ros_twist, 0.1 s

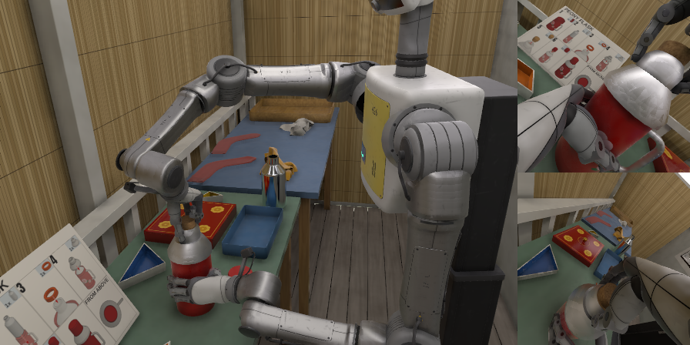R 581 13 230, 0 1 -100, -25 -97 -1, 54, tips 13 15 134, 26 84 135, 7 86 136, -12 46 60. L 579 11 91, 44 -85 -30, -89 -46 0, 98, tips 9 6 133, 26 -110 134, 7 -108 136, -10 -109 132. Base. Camera 366 926 773, 3 -92 -39, -100 -1 -4

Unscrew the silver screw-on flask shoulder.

right_twist: {linear: {x: 0.000, y: 0.000, z: 0.000}, angular: {x: -0.04, y: 0.00, z: 1.87}}
right_gripper: {position: 0.039}
right_thumb: {thumb_x: 0.000, thumb_y: 0.000, thumb_z: 0.000}
right_index: {index_x: 0.000, index_y: 0.000, index_z: 0.000}
right_middle: {middle_x: 0.000, middle_y: 0.000, middle_z: 0.000}
right_ring: {ring_x: 0.000, ring_y: 0.000, ring_z: 0.000}
left_twist: {linear: {x: 0.000, y: 0.000, z: 0.000}, angular: {x: 0.00, y: 0.00, z: 0.00}}
left_gripper: {position: 0.083}
left_thumb: {thumb_x: 0.000, thumb_y: 0.000, thumb_z: 0.000}
left_index: {index_x: 0.000, index_y: 0.000, index_z: 0.000}
left_middle: {middle_x: 0.000, middle_y: 0.000, middle_z: 0.000}
left_ring: {ring_x: 0.000, ring_y: 0.000, ring_z: 0.000}
cmd_vel: {linear: {x: 0.000, y: 0.000}, angular: {z: 0.00}}
